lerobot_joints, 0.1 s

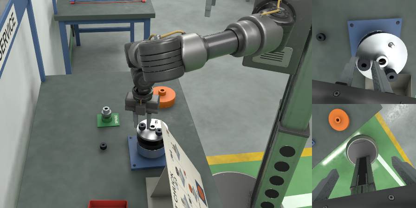R joints 115 14 -71 143 -84 35 -135, 300 -101 410, 0 0 -100, 0 -100 0, 110. L joints 96 53 -121 117 -65 -8 -109, 425 365 142, 0 0 -100, -99 -16 0, 33. Torso joints 891. Base. Camera 130 1256 957, 21 -76 -61, -96 -29 3
{"right_j1.pos": 115.3, "right_j2.pos": 14.0, "right_j3.pos": -70.6, "right_j4.pos": 142.9, "right_j5.pos": -83.6, "right_j6.pos": 34.6, "right_j7.pos": -134.8, "right_grip.pos": 100, "left_j1.pos": 96.3, "left_j2.pos": 53.2, "left_j3.pos": -120.8, "left_j4.pos": 117.4, "left_j5.pos": -65.2, "left_j6.pos": -8.2, "left_j7.pos": -109.3, "left_grip.pos": 30, "t1.pos": 891.3, "forward.pos": 0.0, "left.pos": 0.0, "turn_left.pos": 0.0}

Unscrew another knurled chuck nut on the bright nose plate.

{"right_j1.pos": 115.4, "right_j2.pos": 14.0, "right_j3.pos": -70.6, "right_j4.pos": 142.8, "right_j5.pos": -83.6, "right_j6.pos": 34.6, "right_j7.pos": -134.8, "right_grip.pos": 100, "left_j1.pos": 97.5, "left_j2.pos": 52.8, "left_j3.pos": -122.7, "left_j4.pos": 117.6, "left_j5.pos": -63.9, "left_j6.pos": -8.0, "left_j7.pos": -141.6, "left_grip.pos": 30, "t1.pos": 890.9, "forward.pos": 0.0, "left.pos": 0.0, "turn_left.pos": 0.0}
